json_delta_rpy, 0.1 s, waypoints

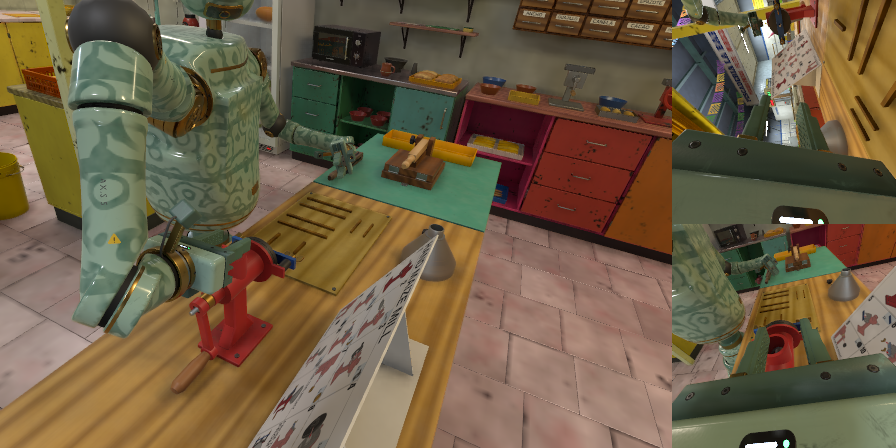R 253 -475 271, 25 94 -23, 97 -25 1, 40. L 370 158 151, 1 -100 0, 39 0 -92, 34. Base. Camera 441 -962 622, -5 86 -51, 99 11 10

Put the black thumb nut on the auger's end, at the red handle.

{"right": {"position": {"x": -1.1, "y": 0.1, "z": -0.4}, "rotation": {"roll": -0.1, "pitch": -0.1, "yaw": -0.3}}, "left": {"position": {"x": -1.6, "y": -0.2, "z": 0.0}, "rotation": {"roll": 0.1, "pitch": 0.1, "yaw": 0.0}}, "base": {"forward": 16.4, "left": 43.4, "turn_left": 2.0}}
